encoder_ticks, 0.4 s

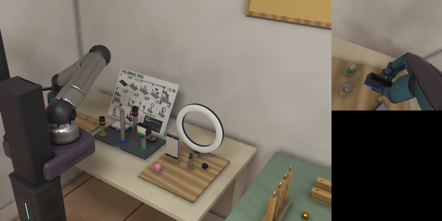R joints -15 68 55 94 80 -26 -128, 375 490 851, 0 0 -100, 34 94 0, 11, tips 15 32 125, 26 57 126, 6 60 125, -10 42 56, -22 42 51. Torso joints 704. Base. Camera -679 -1016 1781, 72 50 -47, 58 -81 2
1874,2817,2675,3114,2959,1752,590,11,15,32,125,26,57,126,6,60,125,-10,42,56,-22,42,51,704,0,0,2048

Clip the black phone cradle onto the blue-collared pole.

2012,2714,2709,3275,2864,1708,801,0,20,64,111,20,39,118,5,46,119,-10,41,57,-21,42,51,703,0,0,2048
